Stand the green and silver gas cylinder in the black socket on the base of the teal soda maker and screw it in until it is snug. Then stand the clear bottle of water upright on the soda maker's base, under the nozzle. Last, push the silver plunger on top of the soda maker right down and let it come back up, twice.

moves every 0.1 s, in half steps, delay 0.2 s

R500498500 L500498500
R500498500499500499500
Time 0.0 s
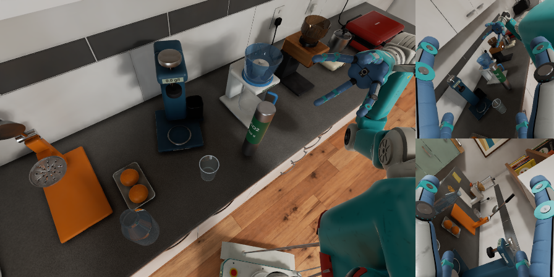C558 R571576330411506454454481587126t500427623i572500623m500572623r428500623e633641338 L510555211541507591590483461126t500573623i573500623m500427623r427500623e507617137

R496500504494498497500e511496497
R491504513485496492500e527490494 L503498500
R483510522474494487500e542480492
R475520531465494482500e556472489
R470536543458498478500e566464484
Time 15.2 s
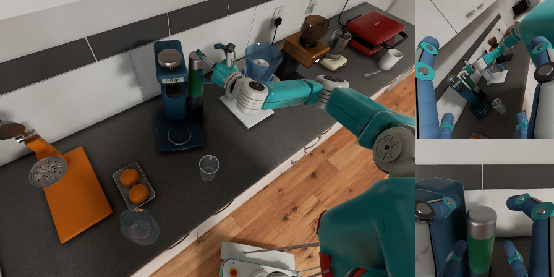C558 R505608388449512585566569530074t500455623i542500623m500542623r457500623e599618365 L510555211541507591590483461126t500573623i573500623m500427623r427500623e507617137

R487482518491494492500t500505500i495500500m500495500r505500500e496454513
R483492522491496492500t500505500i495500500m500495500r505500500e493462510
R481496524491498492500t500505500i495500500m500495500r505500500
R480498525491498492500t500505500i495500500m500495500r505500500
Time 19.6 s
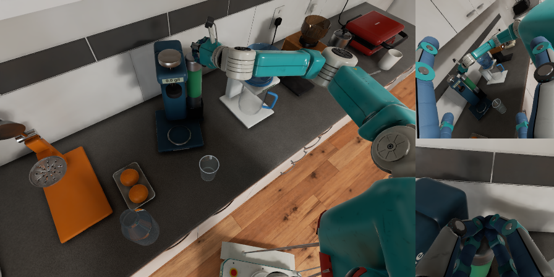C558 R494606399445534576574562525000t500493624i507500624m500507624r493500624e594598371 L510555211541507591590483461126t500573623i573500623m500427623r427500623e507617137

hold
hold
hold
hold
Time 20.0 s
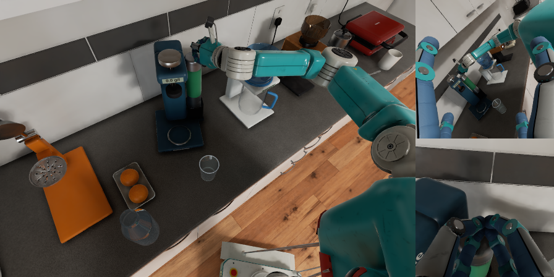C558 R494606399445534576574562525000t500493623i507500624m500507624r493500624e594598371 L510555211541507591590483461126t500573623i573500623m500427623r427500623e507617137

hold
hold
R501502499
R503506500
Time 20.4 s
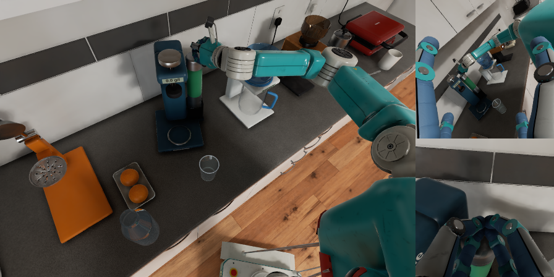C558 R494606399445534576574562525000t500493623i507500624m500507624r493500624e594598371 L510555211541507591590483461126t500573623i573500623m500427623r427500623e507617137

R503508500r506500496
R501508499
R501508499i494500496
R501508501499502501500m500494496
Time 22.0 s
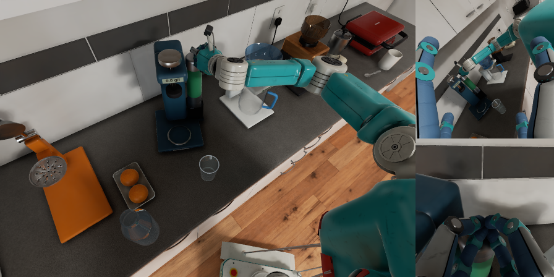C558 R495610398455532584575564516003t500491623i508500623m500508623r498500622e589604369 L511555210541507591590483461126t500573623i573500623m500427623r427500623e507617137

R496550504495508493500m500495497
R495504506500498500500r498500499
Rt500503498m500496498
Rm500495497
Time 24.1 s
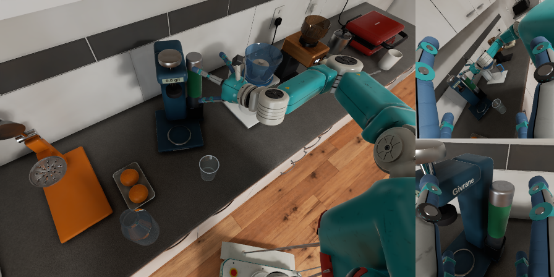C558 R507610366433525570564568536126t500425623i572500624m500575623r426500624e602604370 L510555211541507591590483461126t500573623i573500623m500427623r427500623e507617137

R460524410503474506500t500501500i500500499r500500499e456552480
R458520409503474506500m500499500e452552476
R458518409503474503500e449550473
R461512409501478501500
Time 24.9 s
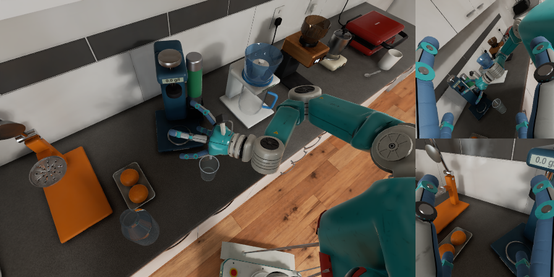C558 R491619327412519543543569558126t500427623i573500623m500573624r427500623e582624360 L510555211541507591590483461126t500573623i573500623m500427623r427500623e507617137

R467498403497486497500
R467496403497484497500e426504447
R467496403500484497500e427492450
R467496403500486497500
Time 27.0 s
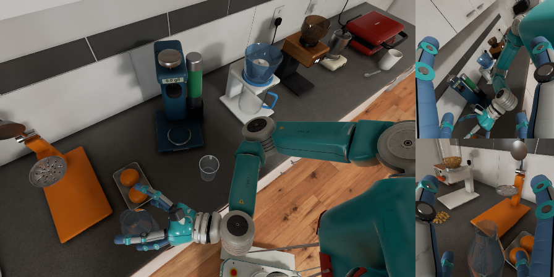C558 R467625272403516516523570568126t500427623i573500623m500572624r428500623e545629330 L510555211541507591590483461126t500573623i573500623m500427623r427500623e507617137

R478556504502498515500
R482546502502498507500
R487534502
R490522502t500506500i493500500m500494499r506500500
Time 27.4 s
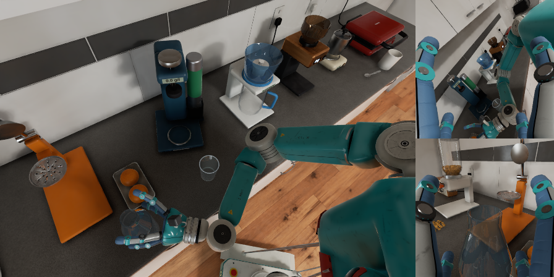C558 R460639273401498516510571570126t500427623i573500623m500572624r428500623e549634328 L510555211541507591590483461126t500573623i573500623m500427623r427500623e507617137

R496510502t500512500i487500500m500488499r512500500
R500502500t500511500i488500500r512500500
Rt500509500i489500500m500499500r511500500
Rt500506499i488500500m500504500r498500500
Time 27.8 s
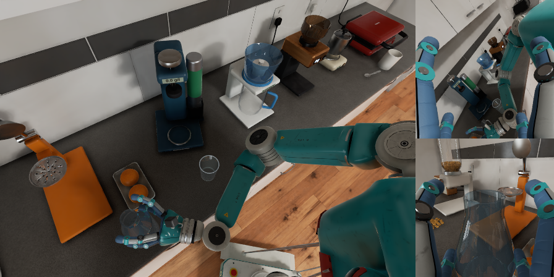C558 R457645274401497516509571570116t500436624i564500623m500565623r435500623e549636326 L510555211541507591590483461126t500573623i573500623m500427623r427500623e507617137

Rt500506500i488500500m500504501
R503498500t500505500i488500500
Rt500506500i488500500
Rt500506500i488500500
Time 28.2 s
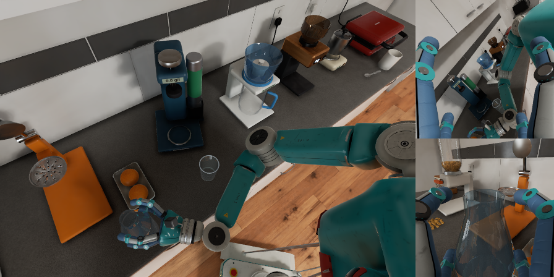C558 R457645273401497515509571570111t500444623i551500623m500569623r434500623e549636326 L510555211541507591590483461126t500573623i573500623m500427623r427500623e507617137

Rt500505500i488500500
Rt500504500i488500500
Rt500503500i488500500
Rt500503500
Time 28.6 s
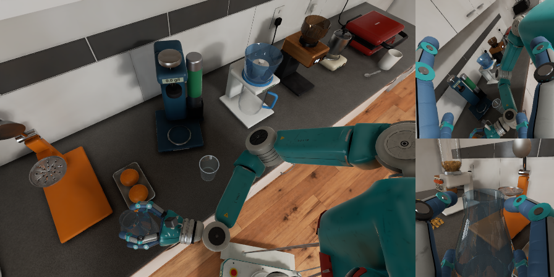C558 R457646273401498516509571570105t500450623i539500623m500569623r434500623e549636326 L510555211541507591590483461126t500573623i573500623m500427623r427500623e507617137

Rt500504500i501500500
Rt500504500i502500499
Rt500504500
Rt500503500
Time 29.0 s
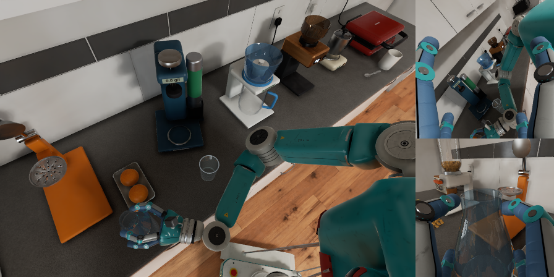C558 R457646274401498516509571570101t500455623i534500624m500569623r433500623e549636326 L510555211541507591590483461126t500573623i573500623m500427623r427500623e507617137

Rt500503500
hold
hold
Rt500508500
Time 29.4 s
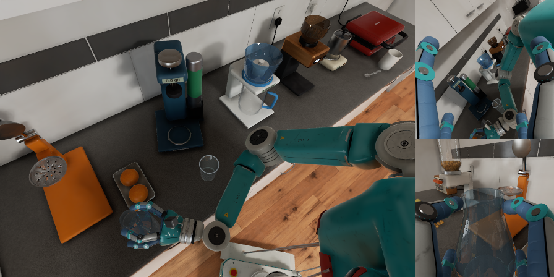C558 R457646274401498516509571570097t500459623i536500623m500569623r434500623e549636326 L510555211541507591590483461126t500573623i573500623m500427623r427500623e507617137

Rt500511500
Rt500503500i497500500m500498501r503500501
Rt500508497i480500494m500477504r522500503
Rt500518493i466500486m500458502r539500500
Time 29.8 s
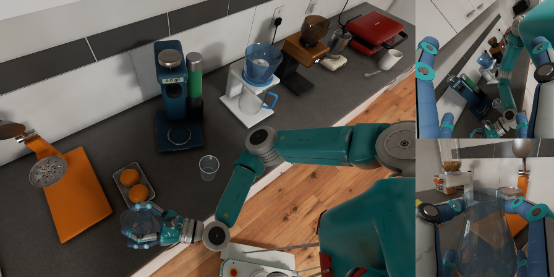C558 R457646274401498516509571570093t500464624i536500623m500570623r434500623e549636326 L510555211541507591590483461126t500573623i573500623m500427623r427500623e507617137

Rt500526489i461501479m500449498r546500495
Ri463501481m501453498r544500495
R501496499m501455498
R501490499m501455498
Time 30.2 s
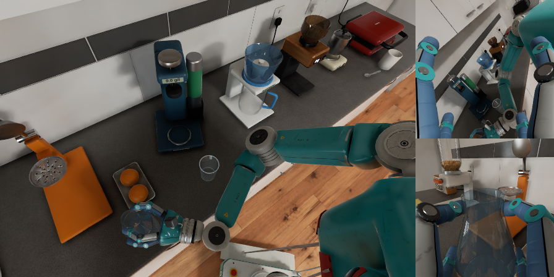C558 R457646274401498516509571570086t500464623i532500622m500564624r441500624e549636326 L510555211541507591590483461126t500573623i573500623m500427623r427500623e507617137

R503480500m501455498
R504464504500502503500
R509452514500504503500i465500482m501456498
R517446526500508500500t500524491m501456498
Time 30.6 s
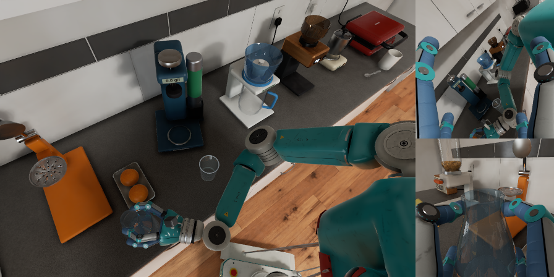C558 R457644274401498516510571570086t500465622i532500622m500563624r441500624e549636326 L510555211541507591590483461126t500573623i573500623m500427623r427500623e507617137

R525448541500514500500m501456498
R533456559501518501500m502456499
R538466572501522501500m502456499
R537472579499524501500i465500483m502456499
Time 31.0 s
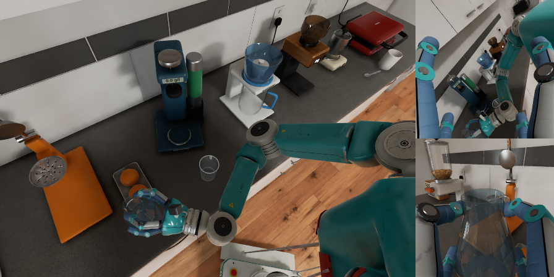C558 R460635279402498522514571569086t500465622i532500622m500563624r441500624e549633330 L510555211541507591590483461126t500573623i573500623m500427623r427500623e507617137

R535482580499526501500m502456499
R534490582499530501500m502456499
R534494585499532501500m502456499
R534496585499530501500m502456499
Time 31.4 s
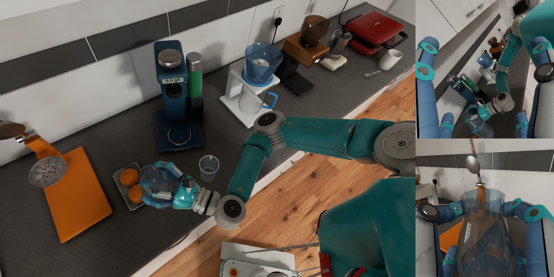C558 R468630297408497539526571566086t500465622i532500622m500563624r441500624e555632338 L510555211541507591590483461126t500573623i573500623m500427623r427500623e507617137

R533496586499530501500m502456499
R531496585497530503500m502456498r543499495
R531496582499530501500m503456498r543499495
R529496572499528501500m503457498r543499495
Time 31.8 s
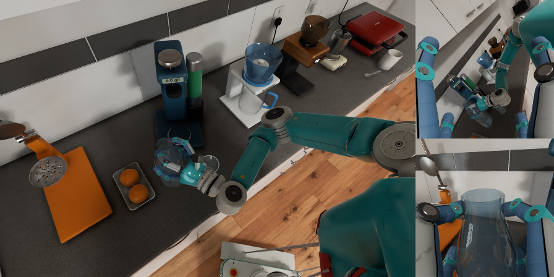C558 R477630319421498561541572556086t500465622i532500622m500563624r441500624e562632343 L510555211541507591590483461126t500573623i573500623m500427623r427500623e507617137

R523496558500522503500m503457498r543499495
R516496539501514501500m503457498r543499495
R511496523500510500500m503457498r543499495
Rm503457499r542499495
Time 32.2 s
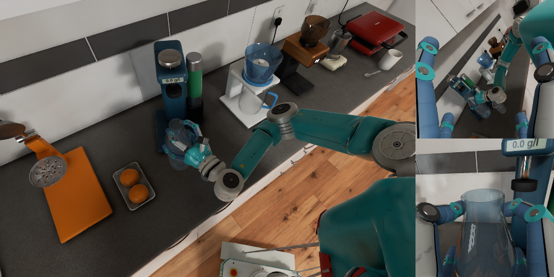C558 R482630334434497575550573547086t500465622i532500622m500564624r441500624e567632347 L510555211541507591590483461126t500573623i573500623m500427623r427500623e507617137

Rm503457499r542499495
R501494499m503457498r542499495
Rm504457499r542499496
R503496503m504457499r542499496
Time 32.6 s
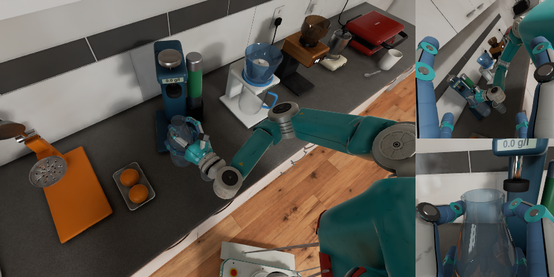C558 R483631336436497577551573545086t500465622i532500622m500563624r441500624e567632348 L510555211541507591590483461126t500573623i573500623m500427623r427500623e507617137

R501504511m504457499r542499496
R498516523i465500484m504457499r542499496
R498526538497500500500m504457499r542499496
R497530548m504458499r542499496
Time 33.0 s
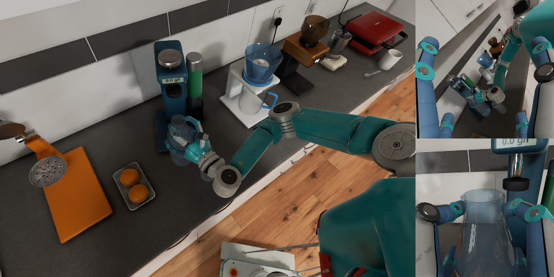C558 R483632338436497577551573545086t500465622i532500622m500563624r441500624e568632348 L510555211541507591590483461126t500573623i573500623m500427623r427500623e507617137

R494520554t500523492m504458499r542499496
R493510556m504458499r542499496
R492500554m504458499r542499496
R490496553m505458499r542499496
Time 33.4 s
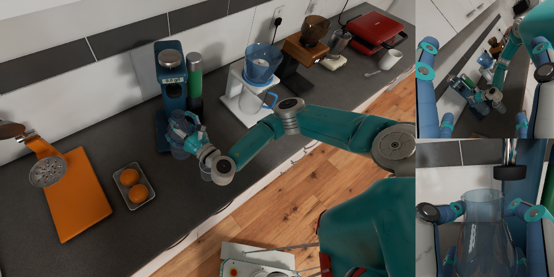C558 R481638349436498577551574544086t500465622i532500622m500564624r441500624e572630351 L510555211541507591590483461126t500573623i573500623m500427623r427500623e507617137

R490494553m505458499r542499496
R491496551m505458499r542499496
R492494544m505458499r541499496
R495494536m505458499r541499496
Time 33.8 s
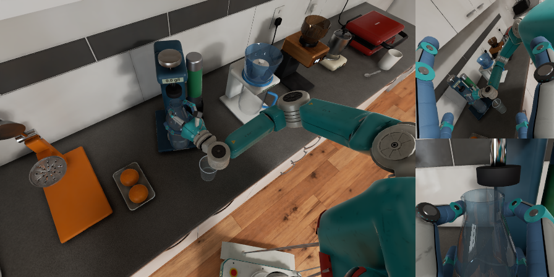C558 R478639361436498577551574544086t500464622i532500622m500563624r441500624e575627355 L510555211541507591590483461126t500573623i573500623m500427623r427500623e507617137

R497496527m505458499r541499496
R498498520m505458499r541499496
R499500510m505458499r541499496
R501502501m505459499r541499496
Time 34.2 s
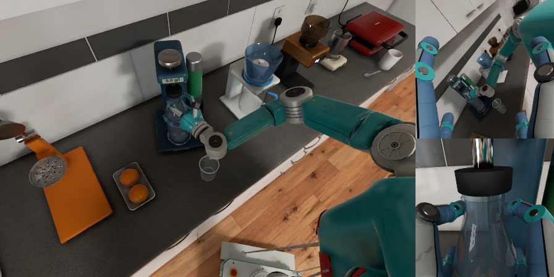C558 R477639369436498577551574544086t500464622i532500622m500563624r441500624e576624357 L510555211541507591590483461126t500573623i573500623m500427623r427500623e507617137

R503502497m505459499r541498496
R504500498i466499484m505459499r541498496
Ri466499484m505459499r541498496
Ri466499484m505459499r540498496
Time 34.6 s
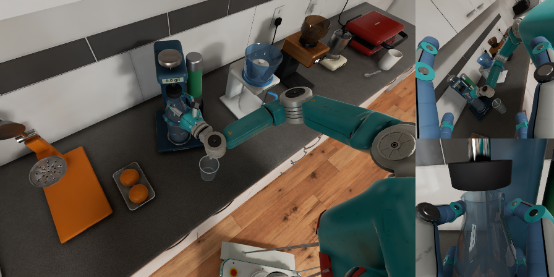C558 R477641370436498577551574544086t500464622i532500622m500564624r441500624e576624357 L510555211541507591590483461126t500573623i573500623m500427623r427500623e507617137

Ri466499484m505459499r540498496
Ri466499484m505459499r540498496
R501498499t500516496i476499492m503473502r527499500
Rt500504499i494500499m501494501r506500501
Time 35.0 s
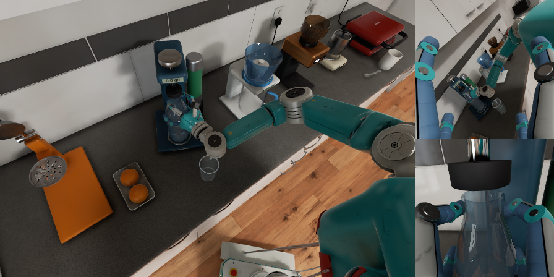C558 R477641370436498577551574544086t500464622i532500622m500563624r441500624e576624357 L510555211541507591590483461126t500573623i573500623m500427623r427500623e507617137

Rt500499500i501500500m500501500r499500500
Rt500498500i502500500m500502501r498500501
Rt500498500i503500500m500502501r497500501
Rt500494500i506500500m500503501r495500501
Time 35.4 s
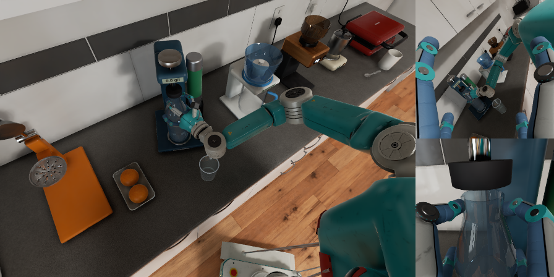C558 R477641370436498577551574544091t500462623i534500623m500566623r438500624e576624357 L510555211541507591590483461126t500573623i573500623m500427623r427500623e507617137

Rt500477499i526500499m500504500r491500499
Rt500463497i536500499m500505499r492500498
Rt500471499i530500500m500503500r495500499
Rt500489500m500501499
